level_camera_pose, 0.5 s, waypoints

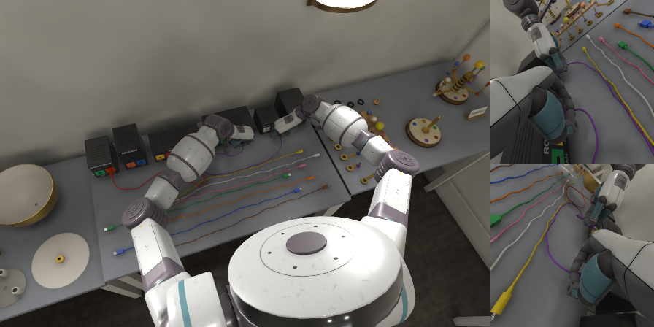R 254 1235 811, -6 99 8, -97 -3 -25, 0, tips 24 49 133, 28 69 135, 9 55 85. L 69 1212 742, -2 99 10, -91 3 -42, 0, tips 24 -48 133, 28 -68 135, 9 -55 85. Base. Camera 1269, 6 88 47, 100 -7 0
R564809453494599508403497475000t500500500i500500500m500500500 L517803435498599510409503458000t500500500i500500500m500500500 B500500500

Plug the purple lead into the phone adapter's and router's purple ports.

R562808457494599509403497475000t501503498i501497498 Lt501497499i500504498
